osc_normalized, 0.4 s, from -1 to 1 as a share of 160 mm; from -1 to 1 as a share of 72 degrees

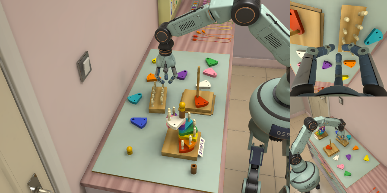R -30 -577 130, 0 0 -100, -31 -95 0, 22, tips 0 -20 146, 16 9 145, -16 9 145. Base. Camera 1140 -315 978, -75 -24 -62, -25 96 -7

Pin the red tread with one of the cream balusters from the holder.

[-0.153, -0.129, -0.073, 0.002, 0.000, 0.156, 0.59, 0.000, 0.000, 0.000, 0.000, 0.000, 0.000, 0.000, 0.000, 0.000, 0.000, 0.000, 0.000]
